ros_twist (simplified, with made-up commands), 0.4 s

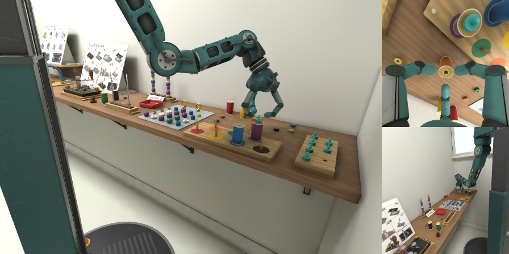R 532 -118 60, 0 0 -100, -61 79 0, 42, tips 0 -30 136, 25 14 136, -26 15 136. Base. Camera 12 -619 278, 43 83 -36, 89 -46 3

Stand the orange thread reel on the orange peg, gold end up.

twist: {linear: {x: -0.003, y: -0.001, z: -0.043}, angular: {x: 0.00, y: 0.00, z: 0.00}}
gripper: {position: 0.029}
thumb: {thumb_x: 0.000, thumb_y: 0.013, thumb_z: 0.000}
index: {index_x: -0.010, index_y: -0.005, index_z: 0.000}
middle: {middle_x: 0.011, middle_y: -0.006, middle_z: 0.001}
cmd_vel: {linear: {x: 0.000, y: 0.000}, angular: {z: 0.000}}
